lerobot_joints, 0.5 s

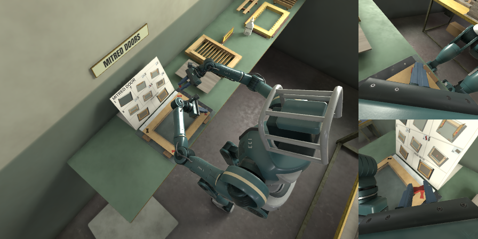R joints 51 34 -39 83 -100 62 -32, 613 -127 123, 42 68 -61, 85 -53 0, 27. L joints 60 2 -66 57 -71 88 -87, 414 -116 48, -58 -58 -56, -71 71 0, 0. Torso joints 277. Base. Camera 185 455 1131, 26 -35 -90, -79 -62 1
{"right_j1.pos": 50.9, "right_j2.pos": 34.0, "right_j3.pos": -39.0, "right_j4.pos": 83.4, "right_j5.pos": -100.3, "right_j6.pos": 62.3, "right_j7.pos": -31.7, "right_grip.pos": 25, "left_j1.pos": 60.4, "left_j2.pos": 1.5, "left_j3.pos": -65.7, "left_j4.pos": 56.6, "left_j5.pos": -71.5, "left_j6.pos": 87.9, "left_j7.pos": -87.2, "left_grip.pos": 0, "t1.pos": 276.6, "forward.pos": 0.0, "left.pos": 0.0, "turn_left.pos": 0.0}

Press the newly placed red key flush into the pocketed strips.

{"right_j1.pos": 51.0, "right_j2.pos": 33.9, "right_j3.pos": -39.0, "right_j4.pos": 83.1, "right_j5.pos": -100.2, "right_j6.pos": 62.3, "right_j7.pos": -31.9, "right_grip.pos": 0, "left_j1.pos": 59.0, "left_j2.pos": 0.3, "left_j3.pos": -66.5, "left_j4.pos": 52.8, "left_j5.pos": -72.2, "left_j6.pos": 87.3, "left_j7.pos": -90.8, "left_grip.pos": 0, "t1.pos": 276.5, "forward.pos": 0.1, "left.pos": -0.2, "turn_left.pos": 0.0}
